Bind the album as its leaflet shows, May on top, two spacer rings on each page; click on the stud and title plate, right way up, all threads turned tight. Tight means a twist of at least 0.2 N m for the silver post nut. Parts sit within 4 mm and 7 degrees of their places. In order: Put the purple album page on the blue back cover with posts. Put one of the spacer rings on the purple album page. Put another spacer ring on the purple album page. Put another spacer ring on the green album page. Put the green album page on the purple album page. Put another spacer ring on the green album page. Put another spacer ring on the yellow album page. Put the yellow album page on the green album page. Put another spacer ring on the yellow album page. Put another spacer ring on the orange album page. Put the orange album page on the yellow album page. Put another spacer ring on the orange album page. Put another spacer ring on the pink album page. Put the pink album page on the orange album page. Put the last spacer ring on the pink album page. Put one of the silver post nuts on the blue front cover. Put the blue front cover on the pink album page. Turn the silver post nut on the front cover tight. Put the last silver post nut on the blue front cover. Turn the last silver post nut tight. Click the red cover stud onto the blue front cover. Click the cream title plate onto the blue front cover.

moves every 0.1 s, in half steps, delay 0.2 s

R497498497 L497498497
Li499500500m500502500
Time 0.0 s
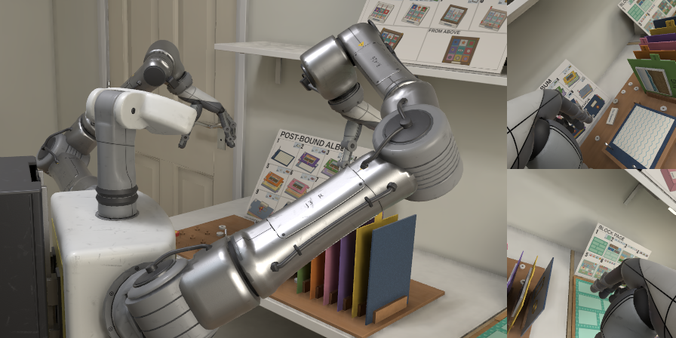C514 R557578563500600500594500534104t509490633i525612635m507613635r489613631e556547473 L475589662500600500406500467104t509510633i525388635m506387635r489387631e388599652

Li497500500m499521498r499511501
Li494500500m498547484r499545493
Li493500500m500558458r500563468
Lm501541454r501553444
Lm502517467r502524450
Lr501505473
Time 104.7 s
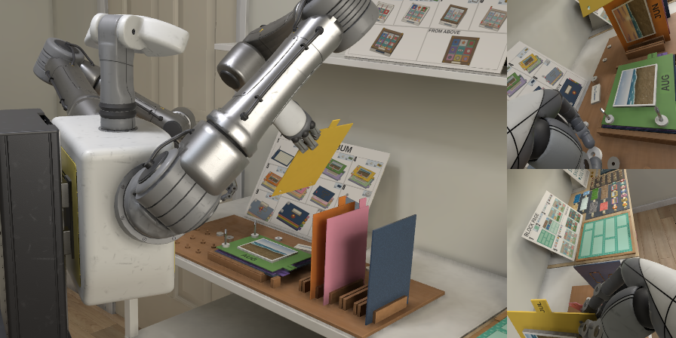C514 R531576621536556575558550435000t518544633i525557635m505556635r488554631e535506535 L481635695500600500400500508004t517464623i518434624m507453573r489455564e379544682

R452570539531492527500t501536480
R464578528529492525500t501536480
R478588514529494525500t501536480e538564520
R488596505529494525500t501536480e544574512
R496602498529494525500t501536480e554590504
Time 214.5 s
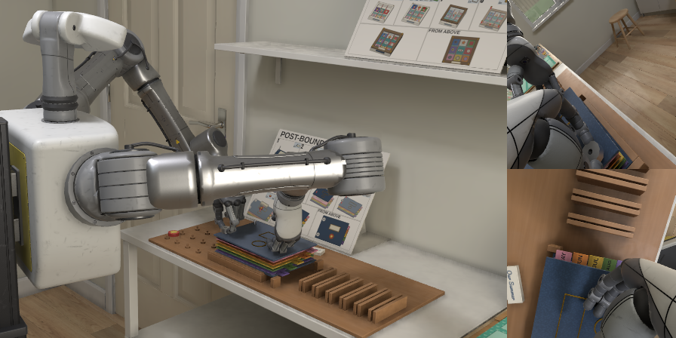C514 R520639651469544584515590459039t514523634i525578636m507578635r489579631e546569539 L487647667502600500465501594010t517468622i518431624m507452568r489454561e418543704

L499500498501608504500t500492497
L499500498503608503500t500492497
L499500496501610502500t500492498
L497500497501610502500t500492498
L499498498503608503500t500491498e571488447
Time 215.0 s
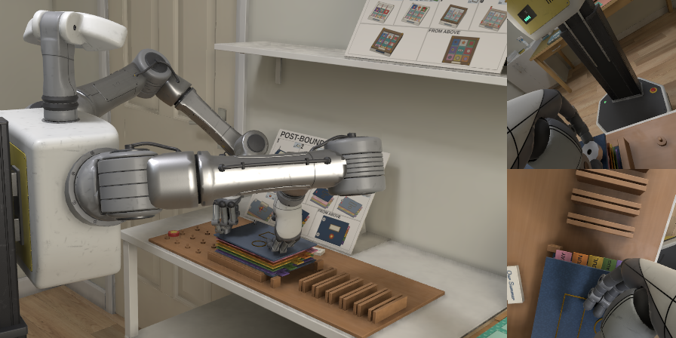C514 R520639651469544584515590459039t514523634i525578636m507578636r489579631e546569539 L487648667501600500563499578010t517467622i518431623m507452568r489454561e438552698

L499498498504608502500t500491497
Rm500525502 L497500497503608500500t500491497i501508497
L497500500501608502500t500491497e537470458
L497498500501608502500t500491497
L499498498503608500500t500491497
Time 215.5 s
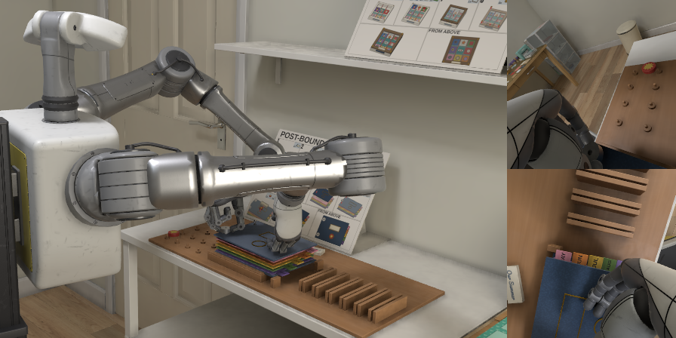C514 R520639651469544584515590459039t514523634i525578636m506578636r489579631e546569539 L487648667501600499599499484010t517468622i518432623m507452568r489454561e451546685

Rm500524501 L497498500503610500500t500491497
L497498500502608499500t500491498e494460484
Rm501524501 L497498500500608500500t500491498
Rm501523501 L497498500500608500500t500490498e476460500
L497498500502608499500t500490497
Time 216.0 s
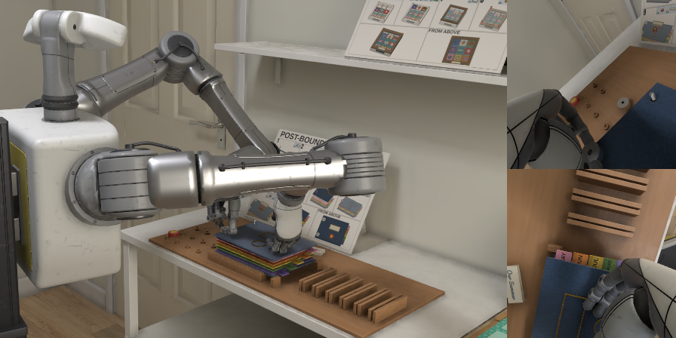C514 R520639651469544584515590459039t514523634i525578636m506579636r489579631e546569539 L487648667500600500536500407011t517468622i518432623m507452568r489454561e451535681

L497498500500608500500t500491497
Rm500523501 L497500500500588500500t500491497e448486534
L497498500499544498500t500491497
Lt500491497
L499498498499500498500t500491498
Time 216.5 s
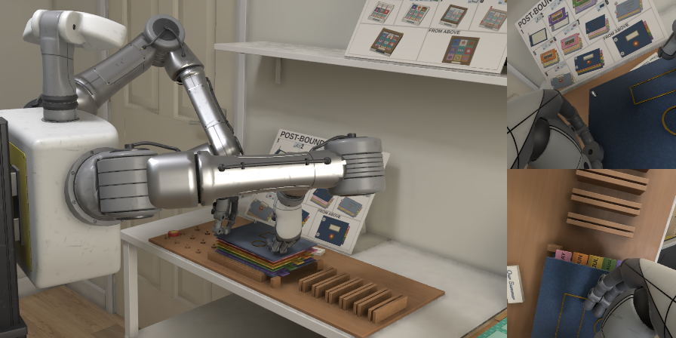C514 R520639651469544584515590459039t514523634i525578636m507578636r489579631e546569539 L487648668500600501447501415010t517468622i518432623m507452568r489454561e441528685

Lt500491498
Lt500491498
Lt500491497
Lt500493498i501507498
L497500500500496500500t500497499i501503499
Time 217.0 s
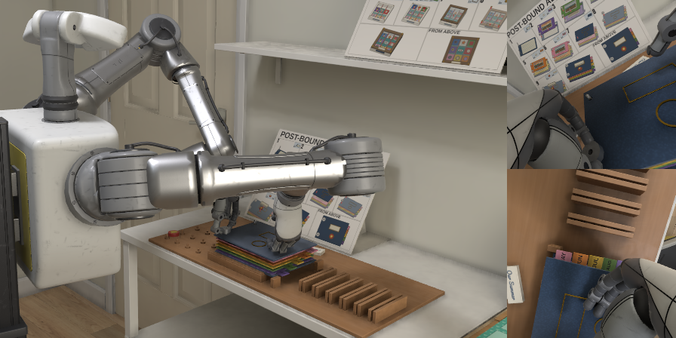C514 R520639651469544584515590459039t514523634i525578636m506578636r489579631e546569539 L487648667500600500446500416010t517468622i518431624m507452568r489454561e441528685

L497500500500490500500t500501500i500500499
L499500498499470498500i500499500
L499500498499446498500t500501500
L499500498498420501500t500501500i500499500
L500500497498400501500t500503500i500498500e544532481
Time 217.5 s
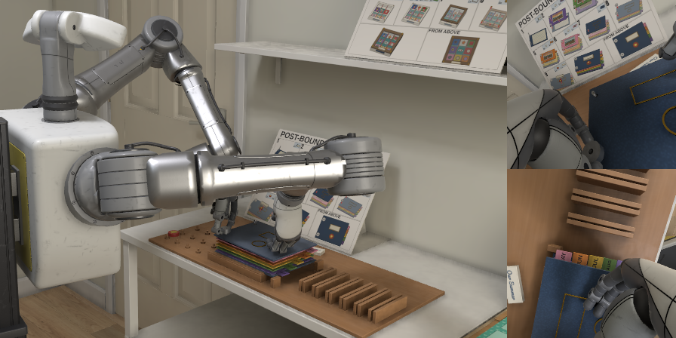C514 R520639651469544584515590459039t514523634i525578636m506578636r489579631e546569539 L486648667501600500467500406013t516469622i518430624m507452568r489454561e444530684

L502500496498390501500t499504500i499496500
L502500496498390501500t499504500i499497500
L502500499498390501500t500501500m500501504r500501503
Rm501524501 L500502500498390501500m500502507r500502506e512546511
L500502500498390501500m500502508r500503507
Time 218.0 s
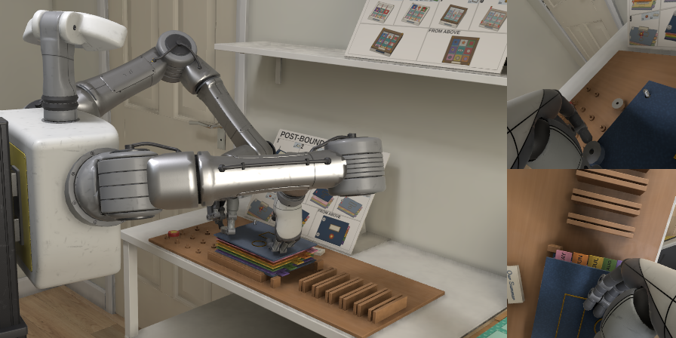C514 R520639651469544584515590459039t514523634i525578636m506578636r489579631e546569539 L486647667501600500562499422019t516474622i517426624m507452569r489454561e452540683

L502500499500390500500m500500507r500501506
L501500502500390500500m500499505r500501505
L501500502497390500500r500500503e467534539
Rm500524501 L501500502499390498500m500500502
L501502502499390498500
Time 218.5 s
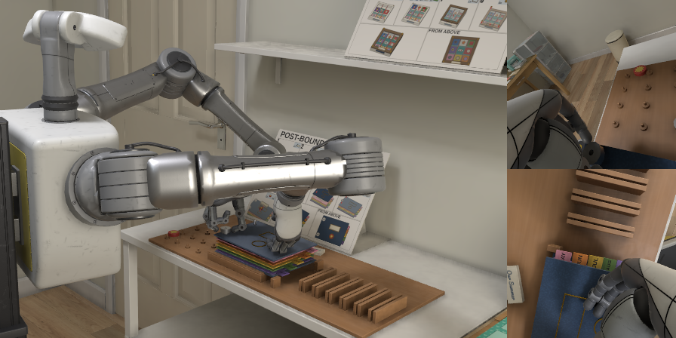C514 R520639651469544584515590459039t514523634i525578636m507578635r489579631e546569539 L487648667500600500599500515018t516473622i517426624m507453579r489457571e448550690

L501500502497390497500
L500500503497388497500e422508548
L498500501499388498500
L498498501499390498500
L498498501497388497500
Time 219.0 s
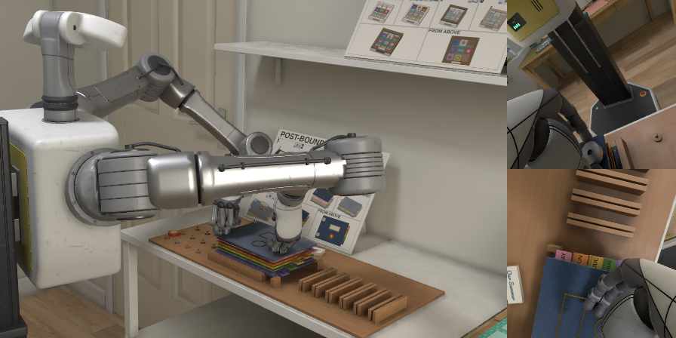C514 R520639651469544584515590459039t514523634i525578636m506578635r489579631e546569539 L487648667499600501537499593018t516473622i517426624m507453580r489457571e430553702

L498500501497388497500
L498500501499390496500e418478518
L498498501500390497500
L500496500500388497500
L500498497500388497500
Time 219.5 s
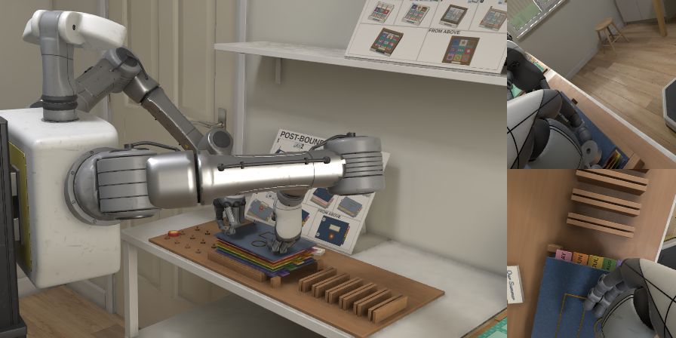C514 R520639651469544584515590459039t514523634i525578636m506578635r489579631e546569539 L487648668499600500438499578018t516473622i517426624m507453580r489457571e408547708

L502496496499390496500e520442475
L503496497499390496500e525472484
L497498503502390499500e523514499
L494500502504390502500e530550511
L492502499504388502500e549572511
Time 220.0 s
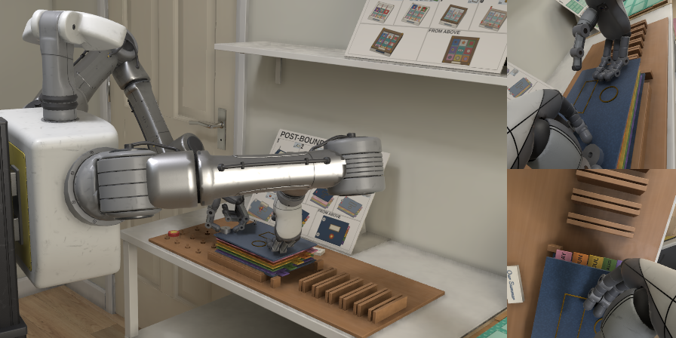C514 R520639651469544584515590459039t514523634i525578636m506578635r489579631e546569539 L488647667501600497401501485018t516473622i517426624m507453580r489457571e410538705

L493502498504388502500
L496502495504390502500
Rm501525502 L500500494504390502500
L500498494503390503500e602502450
L499498496503396503500
